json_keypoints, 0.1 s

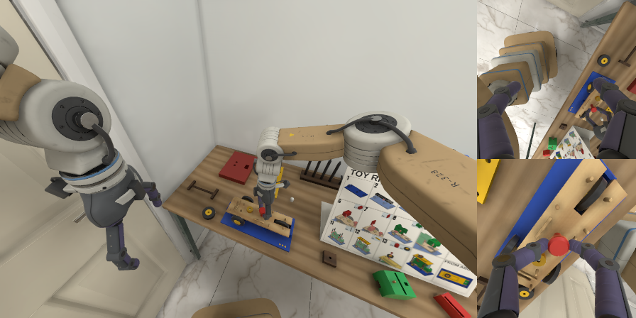R 421 -143 851, -4 -1 -100, -99 -10 4, 22, tips 0 -17 145, 0 22 146. L 270 150 1095, 1 0 -100, 100 -8 1, 100, tips 0 59 146, 0 -58 146. Base. Head -7 41. Camera 104 -10 1399, 75 -9 -66, -12 -99 0
{"right": {"points": [425.6, -141.9, 971.2, 441.9, -141.4, 850.5, 399.8, -145.5, 852.2], "thumb": [0.0, -17.2, 145.0], "index": [0.0, 21.7, 145.7]}, "left": {"points": [269.0, 149.8, 1214.7, 329.6, 144.7, 1095.0, 209.6, 154.9, 1094.4], "thumb": [0.0, 59.0, 145.8], "index": [0.0, -58.0, 146.2]}, "base": [0.0, 0.0, 0.000], "head": [-0.124, 0.714]}

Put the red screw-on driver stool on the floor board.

{"right": {"points": [424.9, -145.4, 969.9, 432.3, -150.0, 849.4, 407.2, -139.1, 850.6], "thumb": [0.0, 13.1, 128.0], "index": [0.0, -26.0, 114.9]}, "left": {"points": [269.0, 149.4, 1214.7, 329.6, 144.5, 1095.1, 209.7, 154.7, 1094.4], "thumb": [0.0, 59.3, 145.8], "index": [0.0, -57.9, 146.3]}}
